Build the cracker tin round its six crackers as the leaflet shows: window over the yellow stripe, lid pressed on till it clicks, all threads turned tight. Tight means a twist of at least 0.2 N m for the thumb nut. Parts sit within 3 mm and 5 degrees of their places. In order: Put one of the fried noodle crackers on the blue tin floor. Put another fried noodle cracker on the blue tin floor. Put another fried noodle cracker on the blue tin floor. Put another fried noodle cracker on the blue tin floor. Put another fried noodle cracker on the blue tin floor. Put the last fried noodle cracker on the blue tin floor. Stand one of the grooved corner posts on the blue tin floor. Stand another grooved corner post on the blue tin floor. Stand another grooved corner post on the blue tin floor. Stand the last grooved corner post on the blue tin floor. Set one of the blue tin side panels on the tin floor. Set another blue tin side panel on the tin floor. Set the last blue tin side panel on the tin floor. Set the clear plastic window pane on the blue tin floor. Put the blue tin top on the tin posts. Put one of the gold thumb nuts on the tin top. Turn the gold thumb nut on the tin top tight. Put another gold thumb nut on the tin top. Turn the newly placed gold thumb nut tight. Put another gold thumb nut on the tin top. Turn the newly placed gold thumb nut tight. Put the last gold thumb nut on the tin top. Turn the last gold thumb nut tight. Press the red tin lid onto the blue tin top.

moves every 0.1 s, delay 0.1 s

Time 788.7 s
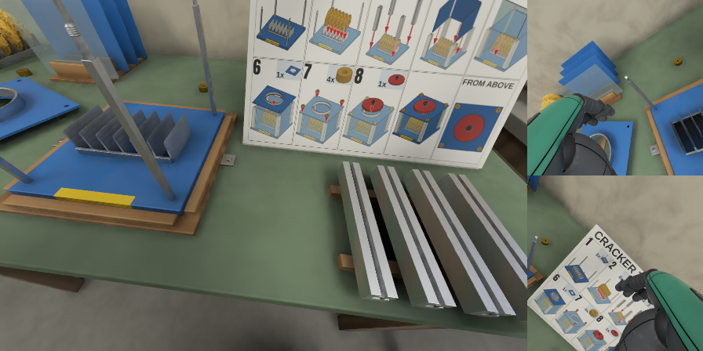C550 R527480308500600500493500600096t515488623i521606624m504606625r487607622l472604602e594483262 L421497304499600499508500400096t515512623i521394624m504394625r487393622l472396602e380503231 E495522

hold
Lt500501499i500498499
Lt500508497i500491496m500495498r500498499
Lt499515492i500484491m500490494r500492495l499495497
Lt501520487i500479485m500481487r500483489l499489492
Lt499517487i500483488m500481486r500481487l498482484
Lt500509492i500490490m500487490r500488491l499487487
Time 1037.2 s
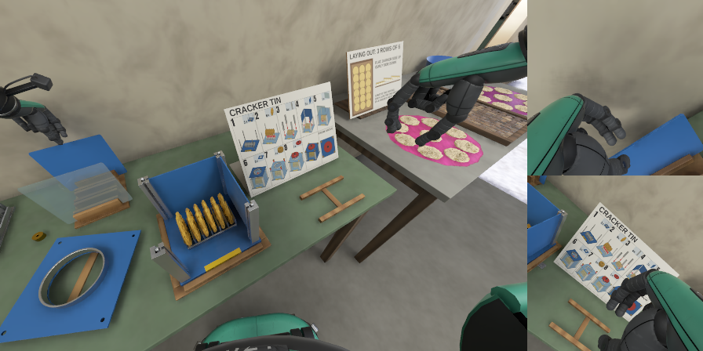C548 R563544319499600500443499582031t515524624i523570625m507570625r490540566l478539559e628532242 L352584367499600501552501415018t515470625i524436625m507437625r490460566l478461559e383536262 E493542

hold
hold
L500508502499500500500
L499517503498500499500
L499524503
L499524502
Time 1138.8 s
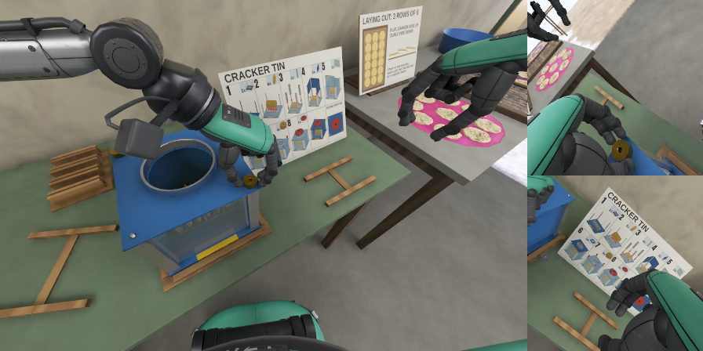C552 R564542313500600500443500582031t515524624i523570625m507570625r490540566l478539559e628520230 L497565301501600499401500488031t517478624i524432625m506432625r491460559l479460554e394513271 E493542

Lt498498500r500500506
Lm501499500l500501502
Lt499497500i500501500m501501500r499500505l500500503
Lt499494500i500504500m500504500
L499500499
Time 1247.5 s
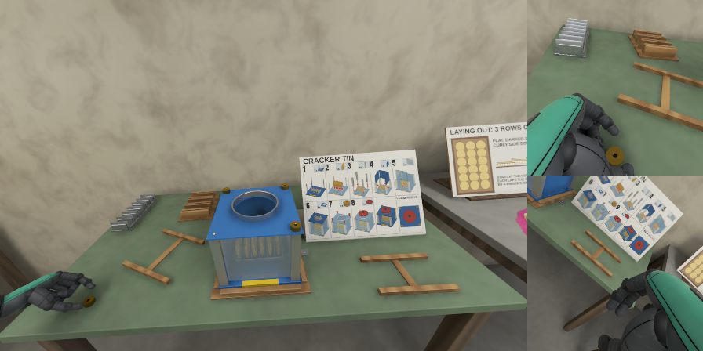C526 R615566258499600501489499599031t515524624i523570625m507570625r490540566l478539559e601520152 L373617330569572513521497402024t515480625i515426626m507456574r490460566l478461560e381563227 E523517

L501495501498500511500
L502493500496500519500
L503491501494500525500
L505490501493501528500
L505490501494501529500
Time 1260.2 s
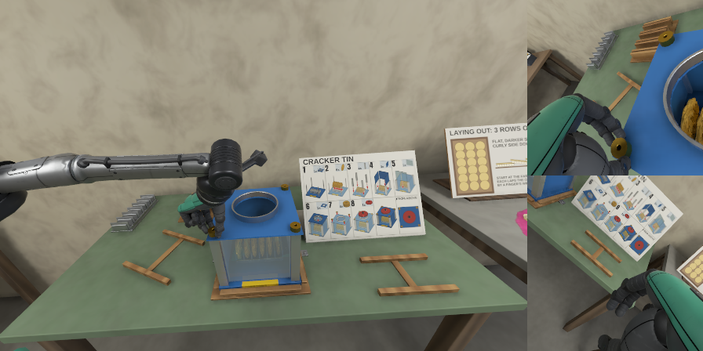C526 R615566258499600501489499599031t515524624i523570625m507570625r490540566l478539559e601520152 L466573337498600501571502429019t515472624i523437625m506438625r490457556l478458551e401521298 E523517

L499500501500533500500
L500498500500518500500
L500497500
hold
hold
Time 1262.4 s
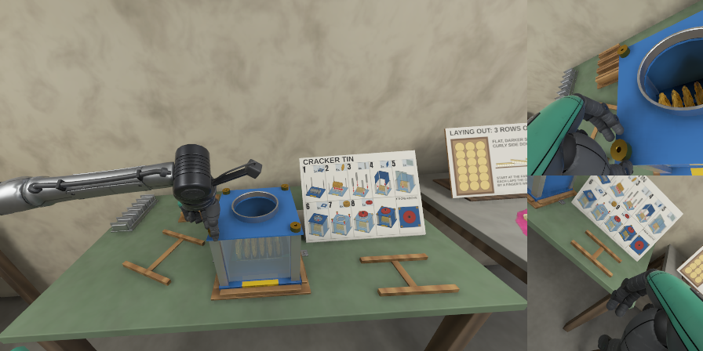C526 R615566258499600501489499599031t515524624i523570625m507570625r490540566l478539559e601520152 L466574338499600501541501409032t516477625i523430625m506430625r490459562l479462554e394526293 E523517

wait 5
L499500503
L497500506
L492500505500500499500
L487500503
L486500505
L487500509
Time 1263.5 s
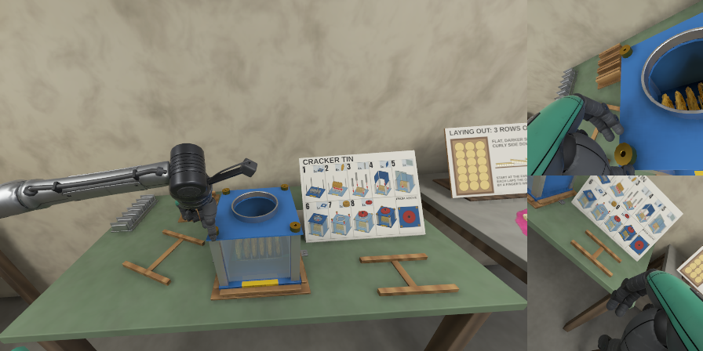C526 R615566258499600501489499599031t515524624i523570625m507570625r490540566l478539559e601520152 L463574339500600500541500409038t516483625i523430625m506430625r490459562l479462554e391529290 E523517

L492500513t500494499
L498499515
L505499515e508491507
L510499512e510487509
L515499508e512487511
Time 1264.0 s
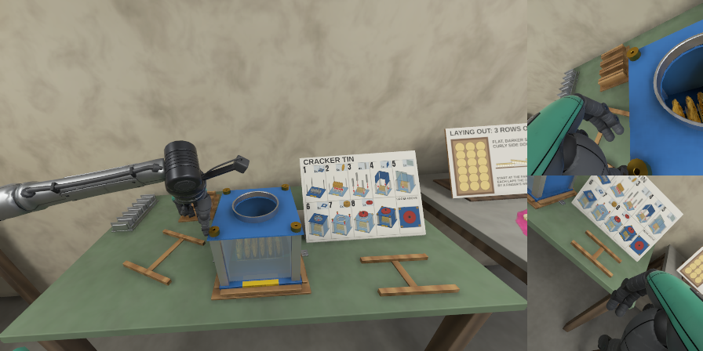C526 R615566258500600501489499599031t515524624i523570625m507570625r490540566l478539559e601520152 L462574346500600500541500409032t508476623i523430625m506430625r490459562l479462554e392528291 E523517

L517500503
L517501496
L514501491
L508501486
L502500484
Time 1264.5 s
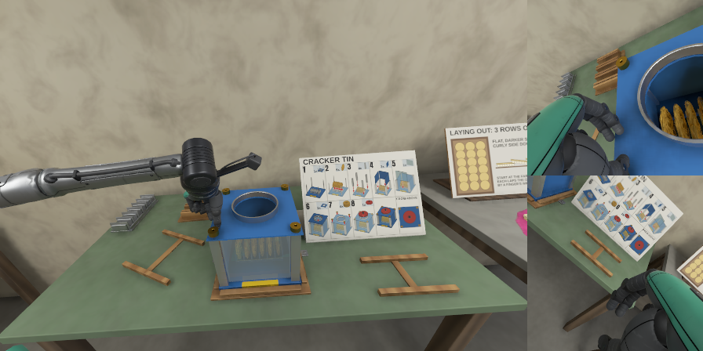C526 R615566258499600500489500599031t515524624i523570625m507570625r490540566l478539559e601520152 L467574345500600501541501409026t517470623i523430625m506430625r490459562l479462554e396524294 E523517

L496500484
L491500487
L486501492
L484501496
L484501503
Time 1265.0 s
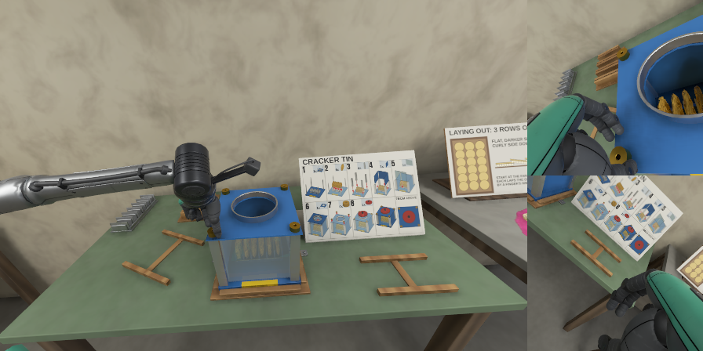C526 R615566258499600501489499599031t515524624i523570625m507570625r490540566l478539559e601520152 L465574339500600501541501409037t520482625i523430625m506430625r490459562l479462554e391528291 E523517

L486500508
L491500513
L498500515
L505500515
L510499512
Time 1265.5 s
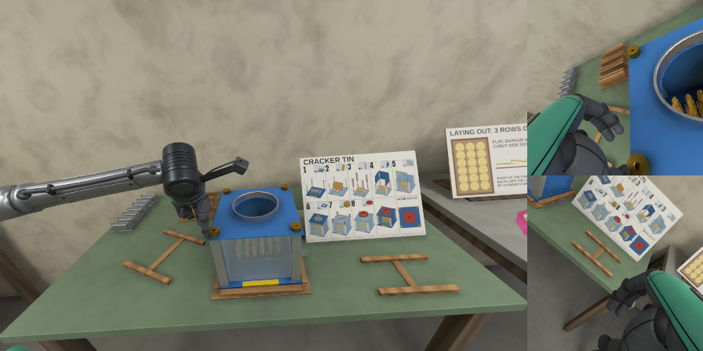C526 R615566258499600501489499599031t515524624i523570625m507570625r490540566l478539559e601520152 L461574344500600500541500409035t511480624i523430625m506430625r490459562l479462554e391529290 E523517

L514499508
L517500502
L517500496
L514501491
L508501486e504495502
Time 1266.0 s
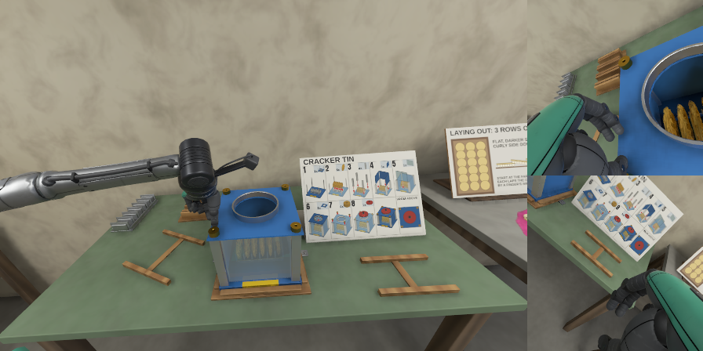C526 R615566258499600500489500599031t515524624i523570625m507570625r490540566l478539559e601520152 L467574345500600501541501409025t516470623i523430625m506430625r490459562l479462554e396525294 E523517

L502501484e499498498
L496500485e494501494
L491500487
L486500491
L484501495
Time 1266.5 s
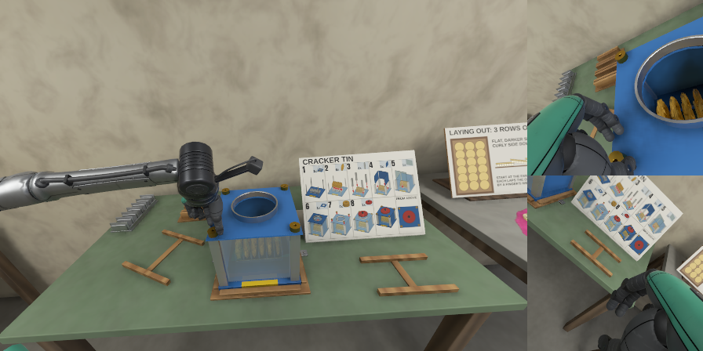C526 R615566258499600500489499599031t515524624i523570625m507570625r490540566l478539559e601520152 L466574340500600501541501409034t521478624i523430625m506430625r490459562l479462554e393526292 E523517

L484501502
L486501508
L491500513
L497500515
L505500515
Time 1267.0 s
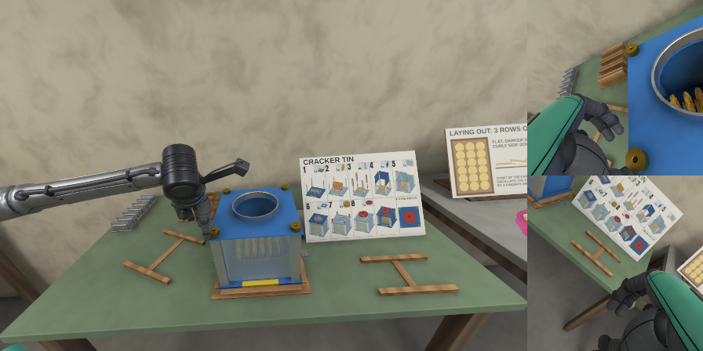C526 R615566258499600501489499599031t515524624i523570625m507570625r490540566l478539559e601520152 L460574343500600500541500409035t512480624i523430625m506430625r490459562l479462554e391529289 E523517

L510500512
L514500508
L517500503
L517500497
L514501491
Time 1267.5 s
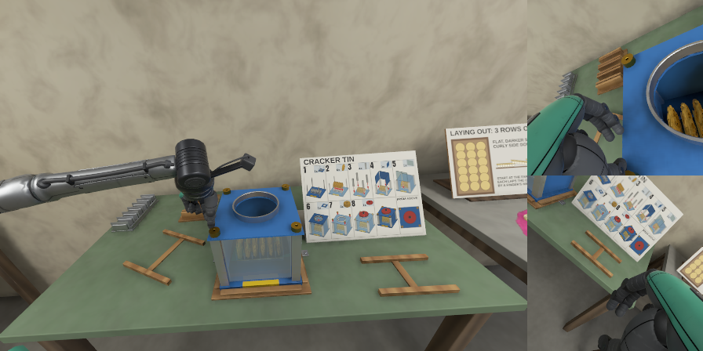C526 R615566258499600500489500599031t515524624i523570625m507570625r490540566l478539559e601520152 L465574347500600501541501409025t512470623i523430625m506430625r490459562l479462554e395525294 E523517

L508501486
L502501484
L496500484
L491501486
L486500491
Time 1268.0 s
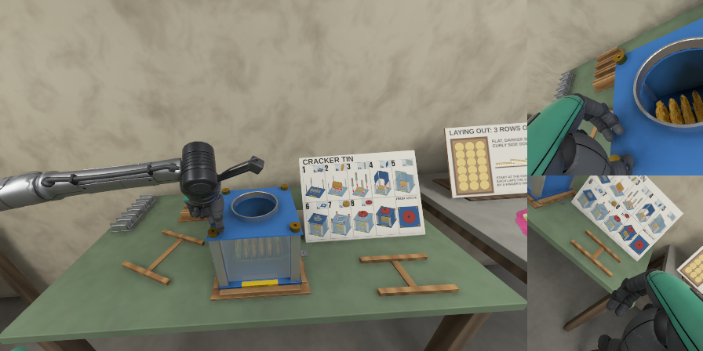C526 R615566258499600500489499599031t515524624i523570625m507570625r490540566l478539559e601520152 L467574341500600501541501409030t521475624i523430625m506430625r490459562l479462554e394526293 E523517

L484500496
L484500503
L486501509
L491500513
L498500515
